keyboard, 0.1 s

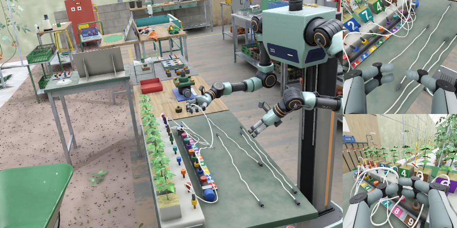R 16 679 1592, -68 14 -72, -73 0 69, 2, tips 0 -11 129, 12 6 131, -12 10 131. L 279 704 1316, -61 74 30, 62 20 76, 20, tips 0 19 129, 12 -18 131, -12 -18 130. Base. Camera 843, -5 40 92, 99 12 0

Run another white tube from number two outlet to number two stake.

R> w1 x2 L> w1 B 2 9 0.0
